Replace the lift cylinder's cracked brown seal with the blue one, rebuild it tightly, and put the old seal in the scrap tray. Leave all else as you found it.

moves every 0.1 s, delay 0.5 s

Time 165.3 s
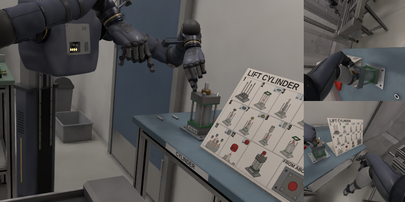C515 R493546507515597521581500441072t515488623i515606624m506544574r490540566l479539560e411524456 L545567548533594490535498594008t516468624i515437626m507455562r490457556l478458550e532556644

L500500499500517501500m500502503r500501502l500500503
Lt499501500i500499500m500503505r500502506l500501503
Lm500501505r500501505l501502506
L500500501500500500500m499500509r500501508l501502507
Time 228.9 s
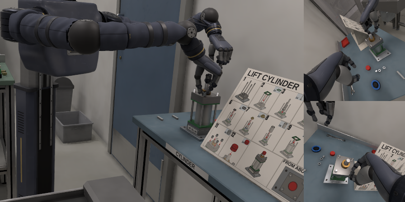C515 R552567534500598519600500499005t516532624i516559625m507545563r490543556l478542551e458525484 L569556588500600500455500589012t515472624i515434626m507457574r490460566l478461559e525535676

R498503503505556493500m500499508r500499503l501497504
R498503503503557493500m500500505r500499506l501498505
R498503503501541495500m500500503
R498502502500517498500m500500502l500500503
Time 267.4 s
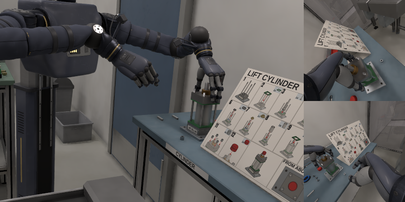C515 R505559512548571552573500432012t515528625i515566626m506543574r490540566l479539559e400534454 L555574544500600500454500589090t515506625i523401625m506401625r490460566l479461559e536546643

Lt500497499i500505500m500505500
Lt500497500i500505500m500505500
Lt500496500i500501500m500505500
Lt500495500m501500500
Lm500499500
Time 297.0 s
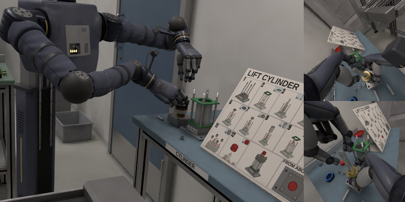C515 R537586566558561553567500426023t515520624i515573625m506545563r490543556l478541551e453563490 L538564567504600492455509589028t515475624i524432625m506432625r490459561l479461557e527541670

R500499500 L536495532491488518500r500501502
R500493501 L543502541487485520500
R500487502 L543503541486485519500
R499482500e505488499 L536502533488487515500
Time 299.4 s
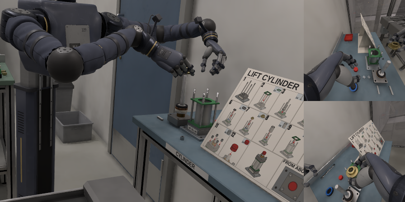C515 R536554544558561553567500426023t515520624i515573626m506545563r490543556l478541551e445545474 L563559592466587464427500568028t515475624i524432625m506432625r490460566l479461559e515535688

R500548493e489523503
R500551499e492525506
R500550500e493526508
R499542501e495523508
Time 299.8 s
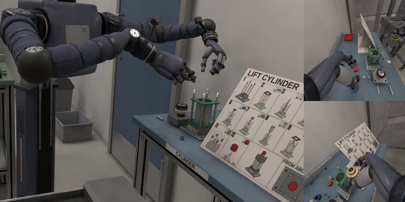C515 R534558524558561553567500426023t515520624i515573626m506545563r490543556l478541551e430546464 L563559592466587464427500568028t515475624i524432625m506432625r490460566l479461559e515535688

R499532500e497517507
R500520500
R500510501
R500504500
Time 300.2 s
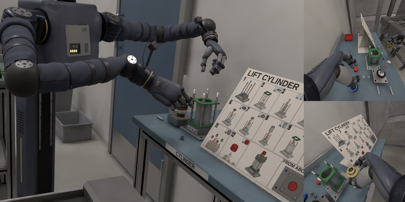C515 R534581519558561553567500426023t515520624i515573626m506545563r490543556l478541551e423559465 L563559592466587464427500568028t515475624i524432625m506432625r490460566l479461559e515535688

hold
hold
hold
hold
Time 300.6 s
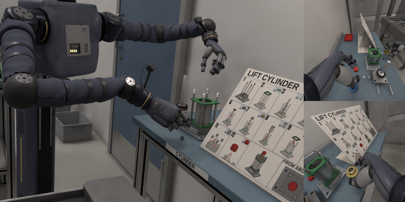C515 R534593519558561553567500426023t515520624i515573626m506545563r490543556l478541551e422564467 L563559592466587464427500568028t515475624i524432625m506432625r490460566l479461559e515535688

Rt503512498 Lt500501501i499498501
Lt500508502i498489503m500507496
Lt500521502i497476502m499521477
Lt500531499i494470499m500523461
Lt501528497i493474496m500513460
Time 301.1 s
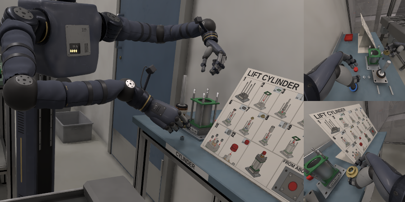C515 R534594519558561553567500426023t515520624i515573626m506545563r490543556l478541551e422565468 L563559592466587464427500568028t515475624i524432625m506432625r490460566l479461559e515535688

Lm501504473
Rt500512498 Lm501500489
Lt500503499m500501495
hold
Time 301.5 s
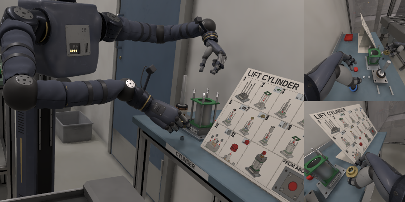C515 R534594519558561553567500426023t516520624i515573626m506545563r490543556l478541551e422564468 L563559592466587464427500568043t515489627i522414628m505448610r490460566l479461559e515535688

hold
hold
hold
hold
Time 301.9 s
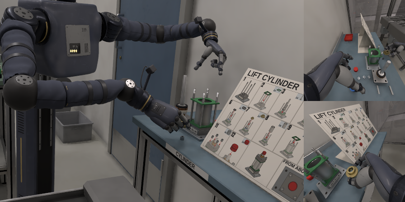C515 R534594519558561553567500426023t516520624i515573626m506545563r490543556l478541551e422564468 L563559592466587464427500568072t515512623i516394624m506456576r490460566l479461559e515535688

L492506494t500488502i500513502
L484514487t500483502i500517502
R499500500 L478520480t500485501i500516501
L474523476t499490500i499504500
L472526475t499498500i499504500
L472526475t500499500i500501500e505507493
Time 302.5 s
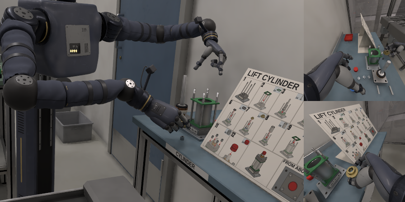C515 R534594519558561553567500426023t515520624i515572626m506545563r490543556l478541551e422564468 L562560591466587464427500568068t515510624i516397624m506456574r490460566l479461559e515535688

L472526475t500496500i500506500m500500499r500500499l500500499
L473524476t500499500i500502500m501500500r499500500l500500501
L477522480t500501500i500499500l500500501
L483519486t500497500i500504500m500500499l500500499
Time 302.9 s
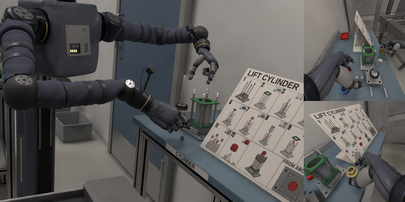C515 R534594519558561553567500426023t515520624i515572626m506545563r490543556l478541551e422565468 L552570581466587464427500568045t515494625i515411626m506456574r490460566l479461559e516538687

L491513493t500499500i500500499m499500500l500500499
L497508498i500503500r501500500
L500504500i500498500m500500501l500500501
hold
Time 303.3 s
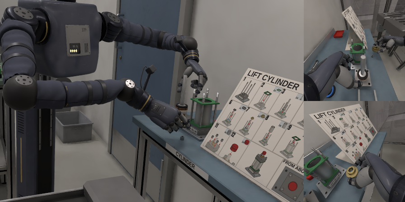C515 R534594519558561553567500426023t515520624i515572626m506545563r490543556l478541551e422565468 L542579571466587464427500568042t515492625i515415626m506456574r490460566l479461560e518541683

hold
Li500499500
hold
hold
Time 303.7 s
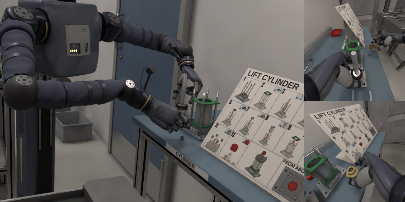C515 R534594519558561553567500426023t515520624i515572626m506545563r490543556l478541551e422565468 L539585568466587464427500568040t515492625i515417625m506456574r490460566l478461559e519545681

L500507500
L499514500
L499515500
L500512500
L500509500
L499505500
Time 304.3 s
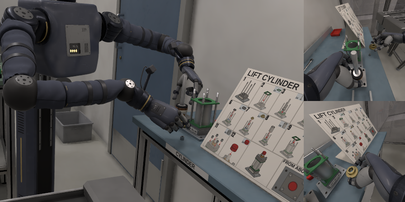C515 R534594519558561553567500426023t515520624i515572626m506545563r490543556l478541551e422565468 L539585568466587464427500568041t515492625i515415625m506456574r490460566l478461560e519545681

L499502500
hold
L500500500
hold
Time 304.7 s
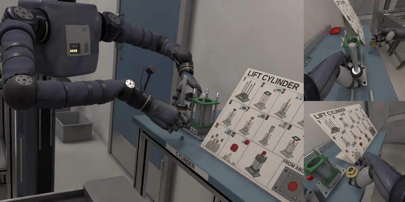C515 R534594519558561553567500426023t515520624i515572626m506545563r490543556l478541551e422565468 L539591568466587464427500568041t515492625i515415625m506456574r490460566l478461560e519547681

Lt500498500i500504500
Li500505500
Li500505500
Lt500498500i500505500
Li500505500
Lt500497500i500505500
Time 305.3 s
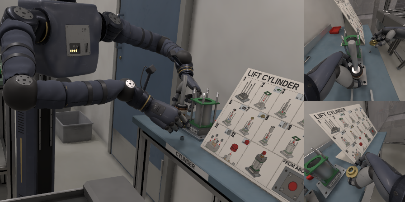C515 R534594519558561553567500426023t515520624i515572626m506545563r490543556l478541551e422565468 L539592568466587464427500568041t515492625i515415625m506456574r490460566l478461560e519547681

Rt500512498i502487497 Li500505500
Lt500496500i500500499
Li500499500
Lt500496500
